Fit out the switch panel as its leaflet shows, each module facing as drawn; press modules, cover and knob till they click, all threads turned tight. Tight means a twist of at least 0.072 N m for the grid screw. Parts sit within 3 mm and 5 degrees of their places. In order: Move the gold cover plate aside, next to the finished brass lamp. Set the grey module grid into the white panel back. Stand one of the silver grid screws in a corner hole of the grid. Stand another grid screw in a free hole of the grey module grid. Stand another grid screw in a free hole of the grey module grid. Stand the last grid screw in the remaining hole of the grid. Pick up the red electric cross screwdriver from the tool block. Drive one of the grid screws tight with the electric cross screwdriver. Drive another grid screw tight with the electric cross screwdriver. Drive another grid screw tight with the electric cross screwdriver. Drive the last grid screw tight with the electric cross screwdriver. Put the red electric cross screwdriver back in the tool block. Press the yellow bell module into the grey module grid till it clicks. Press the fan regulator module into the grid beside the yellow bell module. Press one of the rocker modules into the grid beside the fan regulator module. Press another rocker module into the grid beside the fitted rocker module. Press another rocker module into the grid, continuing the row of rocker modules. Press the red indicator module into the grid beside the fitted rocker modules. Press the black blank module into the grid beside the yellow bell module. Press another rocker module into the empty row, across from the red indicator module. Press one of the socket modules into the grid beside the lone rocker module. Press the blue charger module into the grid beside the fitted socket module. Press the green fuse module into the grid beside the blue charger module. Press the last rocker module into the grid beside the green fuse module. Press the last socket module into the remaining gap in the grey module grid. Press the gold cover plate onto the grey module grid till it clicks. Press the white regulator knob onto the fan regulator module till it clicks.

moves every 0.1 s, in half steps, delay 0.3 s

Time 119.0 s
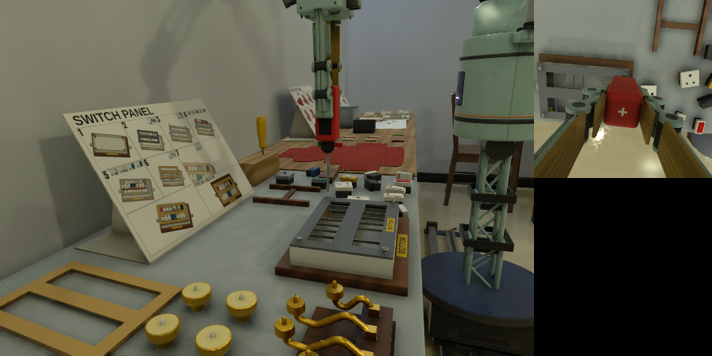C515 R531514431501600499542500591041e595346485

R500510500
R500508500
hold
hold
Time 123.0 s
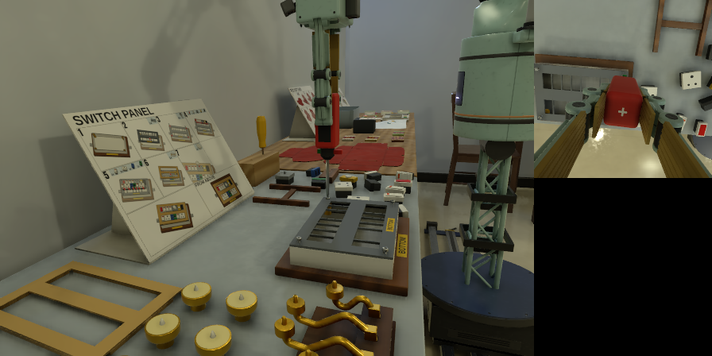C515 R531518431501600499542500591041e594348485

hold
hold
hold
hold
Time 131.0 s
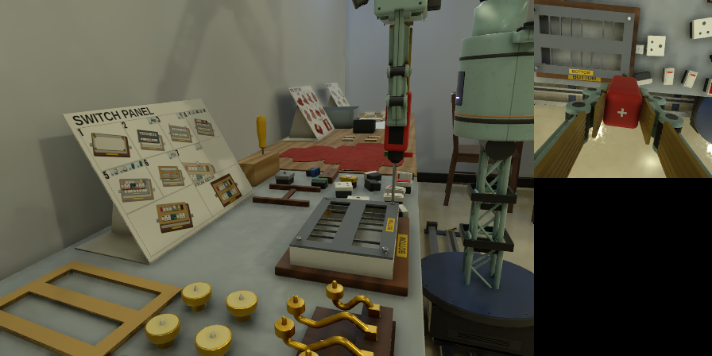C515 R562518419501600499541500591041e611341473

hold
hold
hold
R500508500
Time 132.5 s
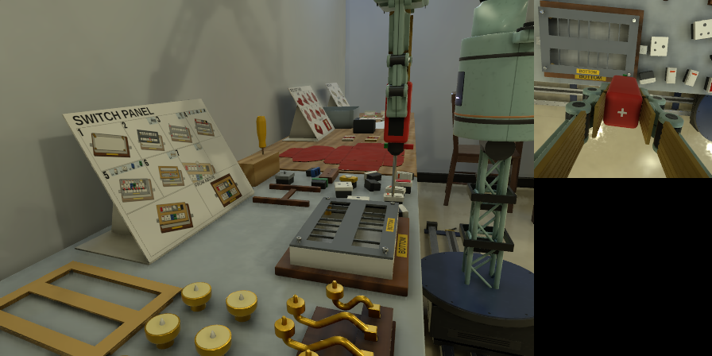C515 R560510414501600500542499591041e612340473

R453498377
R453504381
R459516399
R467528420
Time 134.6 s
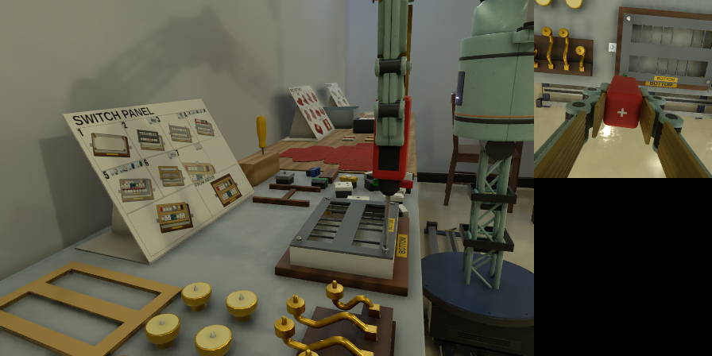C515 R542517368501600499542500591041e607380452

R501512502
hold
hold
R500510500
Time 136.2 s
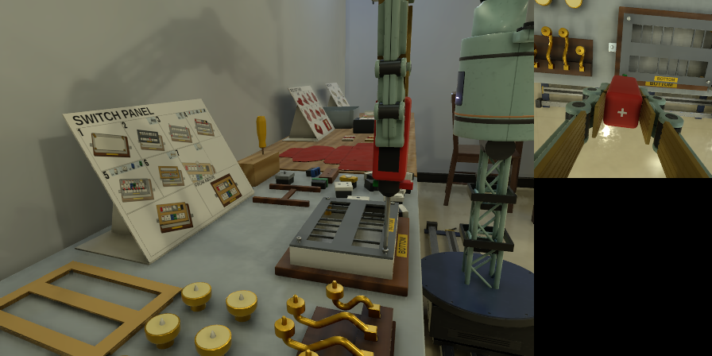C515 R542517368501600499542500591041e607381452

hold
R501510502
R501512502
hold
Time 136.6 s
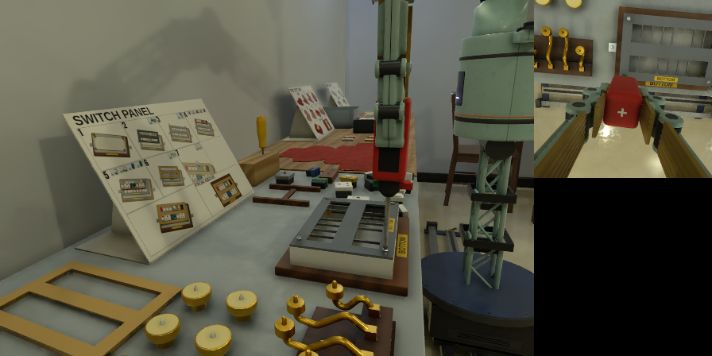C515 R542517368501600500542500591041e607381452

R500510500
hold
hold
R501510502
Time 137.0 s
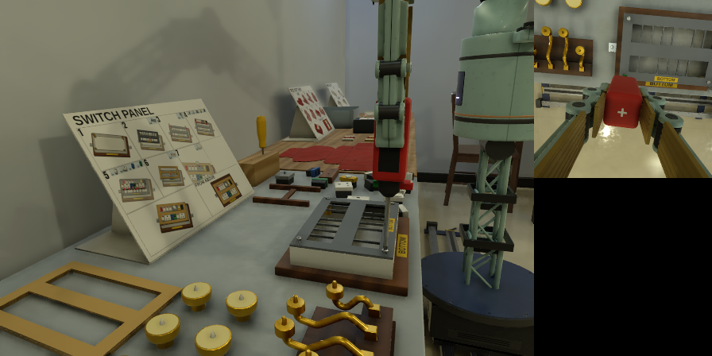C515 R542518368501600499542500591041e607381452

hold
hold
R500510500
hold
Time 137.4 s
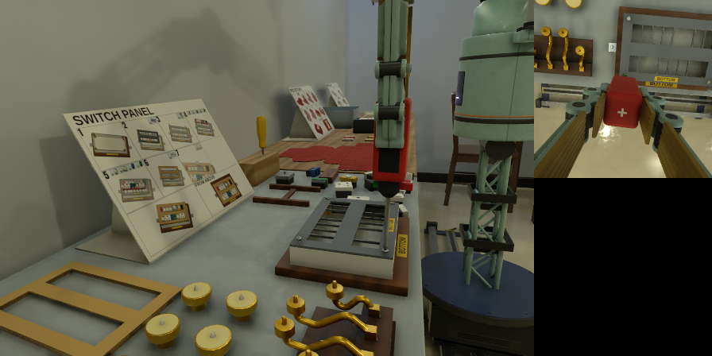C515 R542518368501600499542500591041e607381452

hold
hold
R501510502
hold
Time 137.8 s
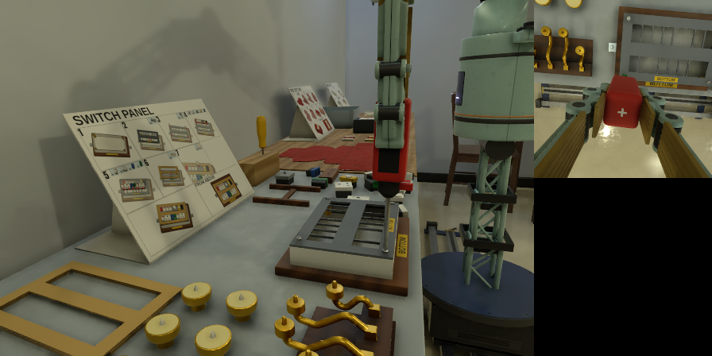C515 R542518368501600500542500591041e607381452

R500512500
R500510500
hold
hold
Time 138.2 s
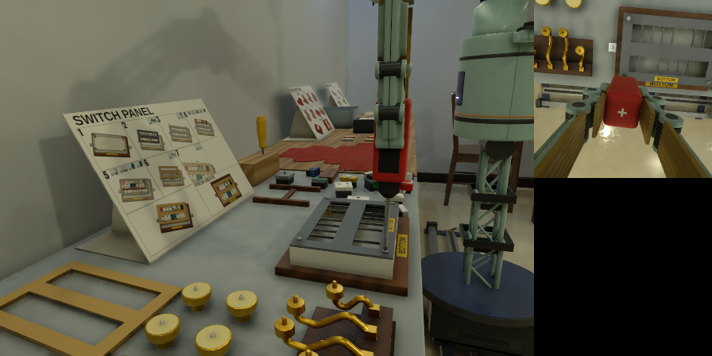C515 R542518368501600499542500591041e607381452

hold
hold
R500510500
hold
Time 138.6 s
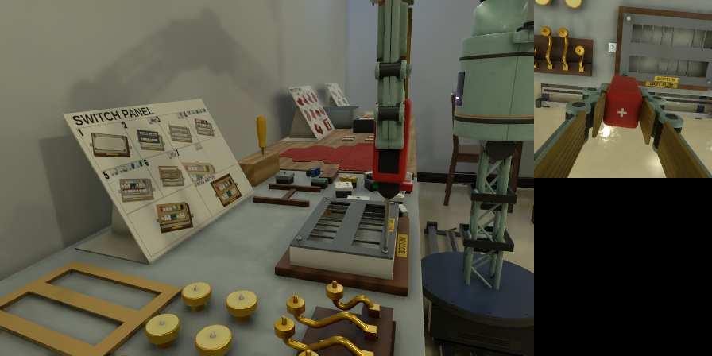C515 R542518368501600499542500591041e607381452

hold
hold
R501512502
hold
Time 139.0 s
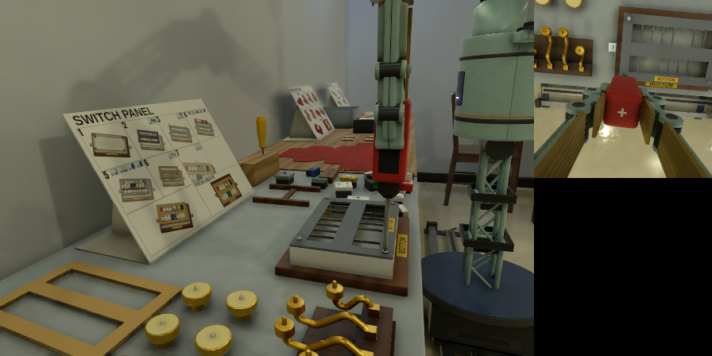C515 R542518368501600500542500591041e607382452

R501510502
hold
hold
hold
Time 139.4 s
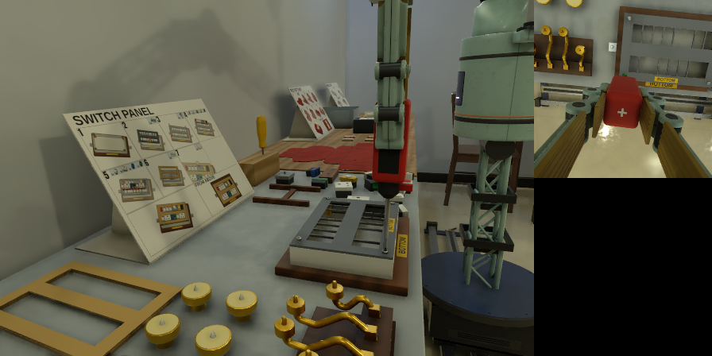C515 R542518368501600499541500591041e607382452

hold
hold
R501512502
hold
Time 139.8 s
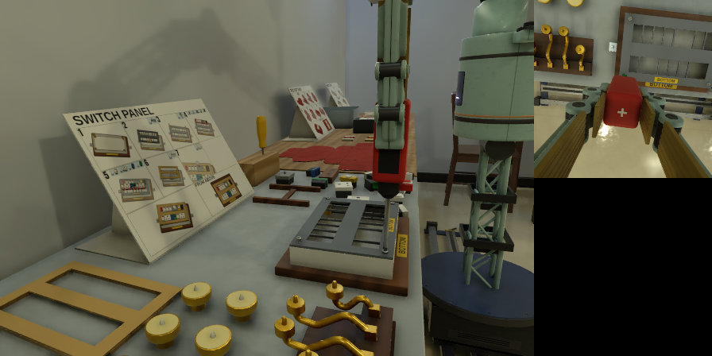C515 R542518368501600499540500592041e607382452

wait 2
R500500500
R497488502
R477466509
R449448520
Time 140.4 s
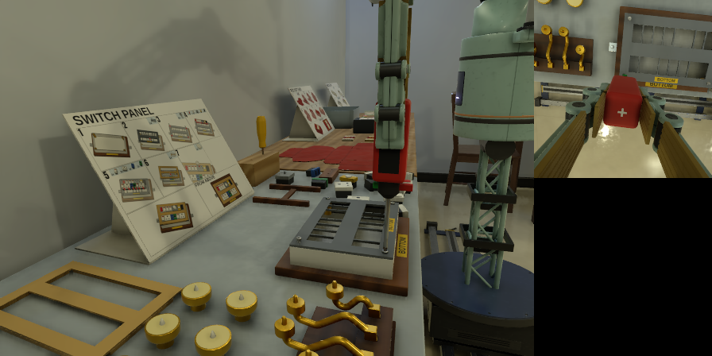C515 R542518368501600499541500591041e607381452

R409442535
R394472541
R392504541
R405508540
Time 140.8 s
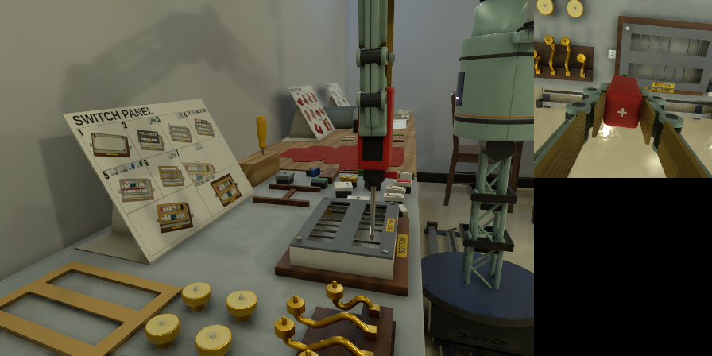C515 R535511371501600499542500591041e604380454

R438510525
R466520513
R488520503
R497510499
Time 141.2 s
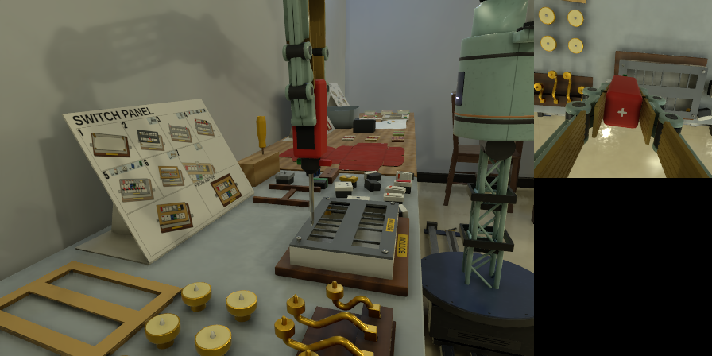C515 R514511380502600499542500591041e593392461

hold
R501500502
hold
R500498500
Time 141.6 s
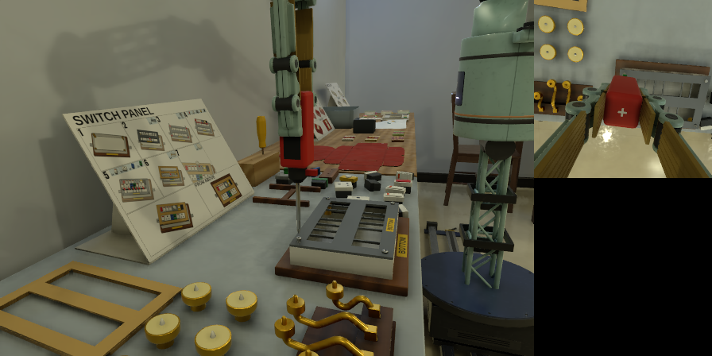C515 R512514380501600499542500591041e591396461

hold
R500504500
R499510503
R499510503
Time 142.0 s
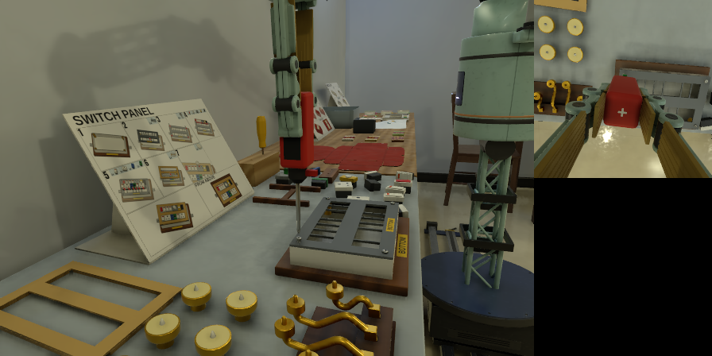C515 R512515380501600499542500591041e590395462

R500506500
R500504500
R500506500
R500508500
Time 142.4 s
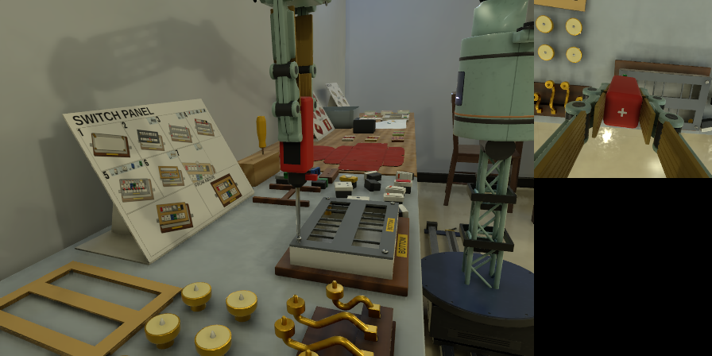C515 R511516381501600499542500591041e590396461

R500510500
hold
hold
hold
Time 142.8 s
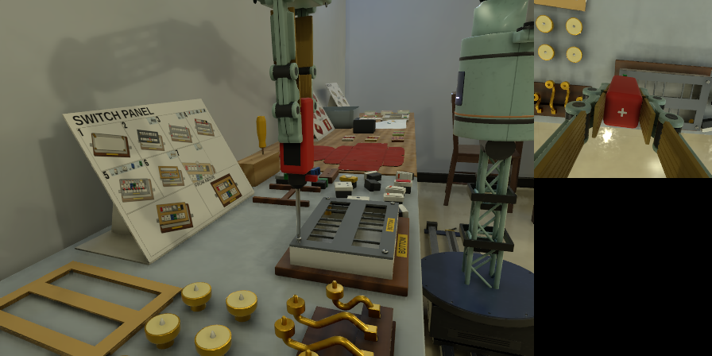C515 R511517380501600499542500591041e590397461

hold
hold
R500512500
hold
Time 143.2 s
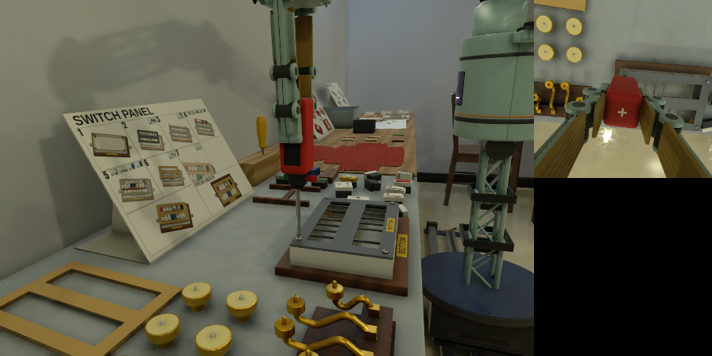C515 R511517380501600499542500591041e590397461

R500510500
hold
hold
hold
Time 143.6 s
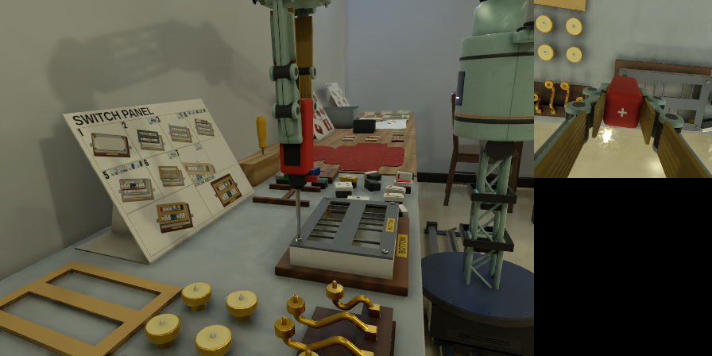C515 R511517380501600499542500591041e590398461

R501510502
hold
R500510500
hold
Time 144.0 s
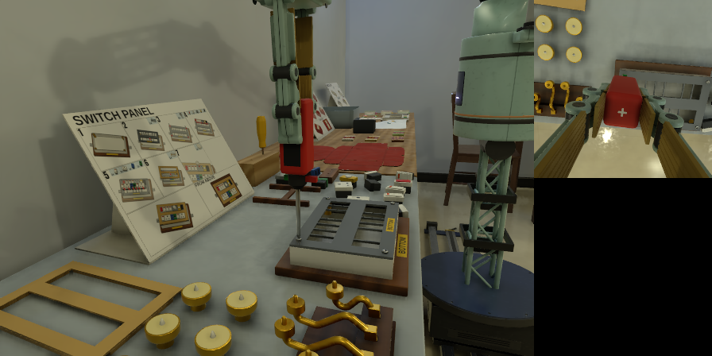C515 R511517380501600499542500591041e590398461

R500512500
hold
R500510500
hold
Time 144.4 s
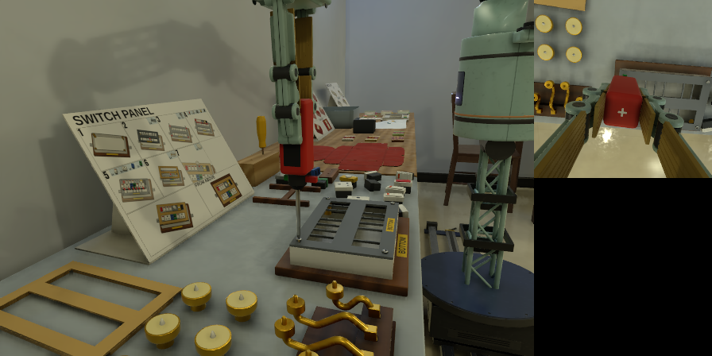C515 R511517380501600499542500591041e590398461

hold
R501510502
hold
hold
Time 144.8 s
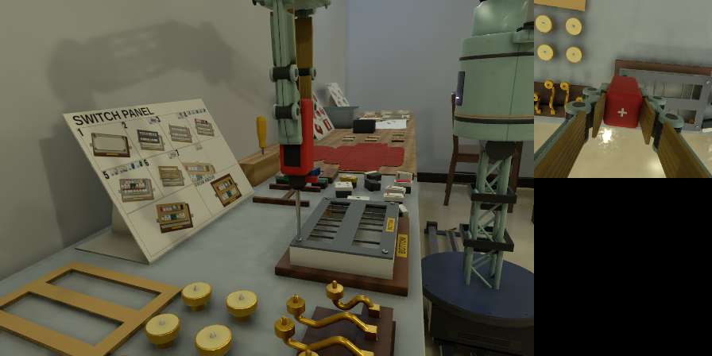C515 R511517380501600499542500591041e590398461

R500510500
R500512500
hold
hold
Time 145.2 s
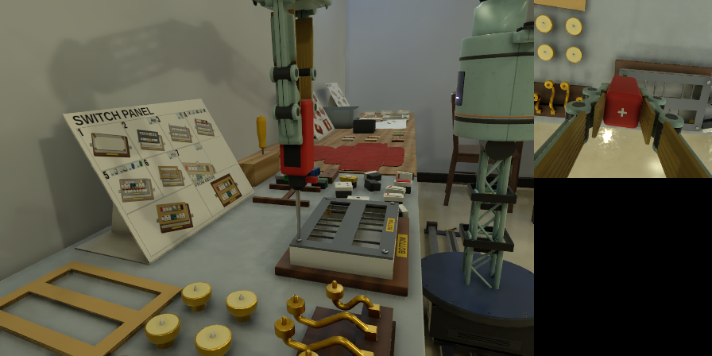C515 R512517381501600499542500591041e590397461

R500510500
hold
hold
hold
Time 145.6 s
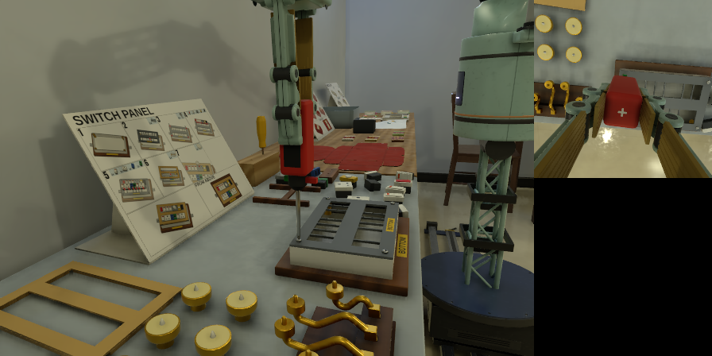C515 R511517380501600499542500591041e590398461

hold
R500510500
hold
hold
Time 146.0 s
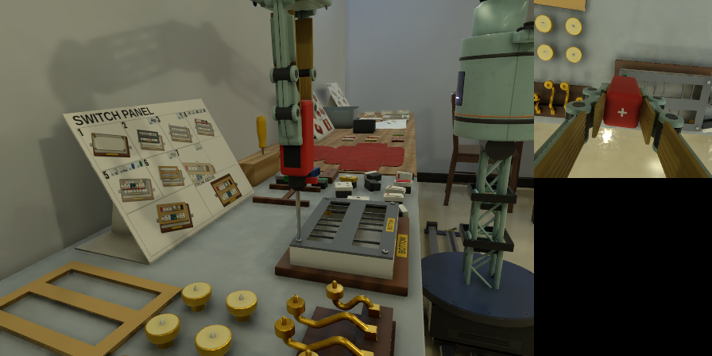C515 R511518380501600499542500591041e590398461

R501510502
hold
R500510500
hold
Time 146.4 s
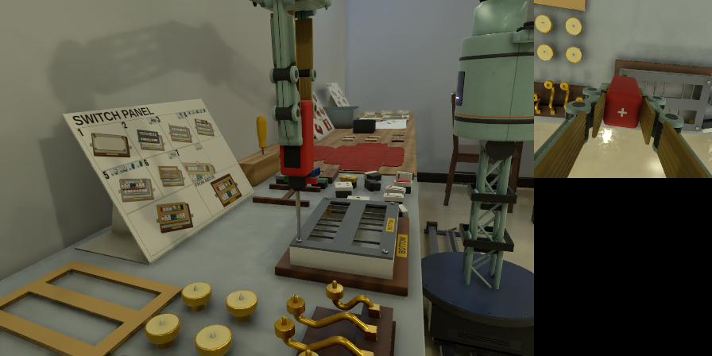C515 R511518380501600499542500591041e590398461

R500512500
hold
R500508500
hold
